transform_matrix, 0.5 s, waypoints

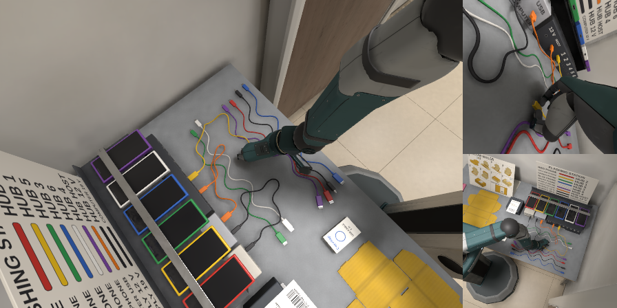R 487 318 -3, 32 -16 -94, 47 88 1, 3, tips 17 34 106, 18 59 107, 6 45 65. Base. Camera 325 498 719, 26 -17 -95, -65 -75 -5
matrix: -0.826 0.466 0.316 0.487 0.438 0.885 -0.160 0.318 -0.354 0.007 -0.935 -0.003; gripper: 0.003; thumb: 0.017 0.034 0.106; index: 0.018 0.059 0.107; middle: 0.006 0.045 0.065
base: 0.000 0.000 0.000

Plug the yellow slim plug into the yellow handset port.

matrix: -0.605 0.796 0.016 0.488 0.796 0.605 -0.014 0.324 -0.021 0.005 -1.000 -0.005; gripper: 0.000; thumb: 0.018 0.035 0.105; index: 0.019 0.057 0.107; middle: 0.006 0.045 0.066
base: 0.000 0.000 0.001
